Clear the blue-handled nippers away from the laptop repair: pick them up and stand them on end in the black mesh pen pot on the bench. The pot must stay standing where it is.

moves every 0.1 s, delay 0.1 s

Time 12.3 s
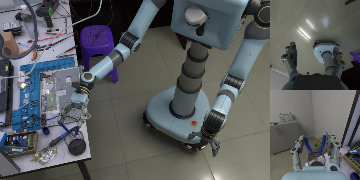C553 R435727377479499402402500521066e495724496 L577767374500600500415500552104e617735438

R499536499
R499532500
R500526499
R501518500
R500511500
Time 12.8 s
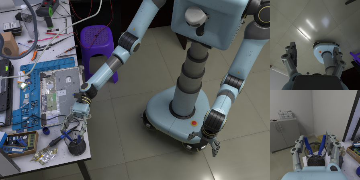C553 R434743376480499402402500520066e494719491 L577767374500600500415500553104e617735438

R500507501
R500504500
hold
hold
hold
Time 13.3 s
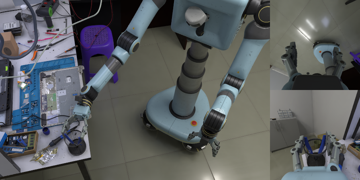C553 R434746376480499402402500520066e493718490 L577767374500600500415500553104e617735438

hold
R501501501
R501502501
R500499500
hold
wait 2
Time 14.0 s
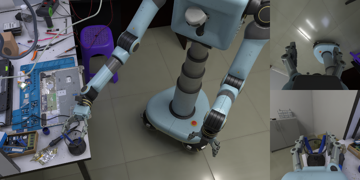C553 R434746376480499402402500520066e493718490 L577767374500600500415500552104e617735438

hold
hold
R500499501500500500513
hold
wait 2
R501500500500500500524
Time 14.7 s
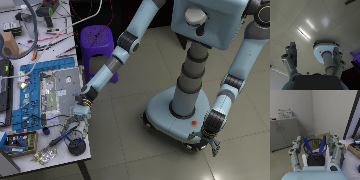C553 R434746377480499402402500520080e493718490 L577767374500600500415500553104e617735438

R501498504
R502496510
R503491518
R505485525
R506479528
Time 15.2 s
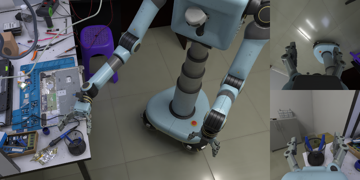C553 R435743383480500402402500520104e496726500 L577767374500600500415500553104e617735438

R506475529
R505475524
R504478519
R503486511
hold
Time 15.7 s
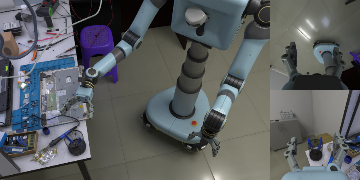C553 R438733394480500402402499520104e498733513 L577767374500600500415500552104e617735438

R500498501
hold
R500499500
hold
hold
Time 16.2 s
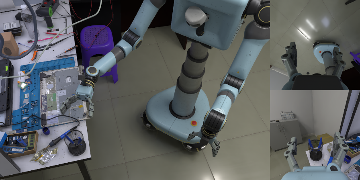C553 R438732394480500402402500520104e498733513 L577767374500600500415500553104e617735438

hold
hold
hold
hold
hold
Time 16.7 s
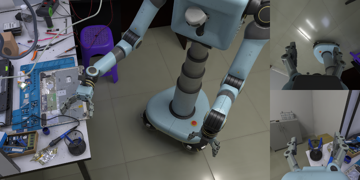C553 R438732394480499402402500520104e498733513 L577767374500600500415500553104e617735438

hold
hold
hold
hold
hold
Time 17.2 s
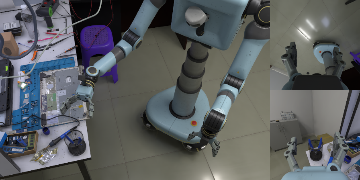C553 R438732394480499402402500520104e498733513 L577767374500600500415500553104e617735438

done
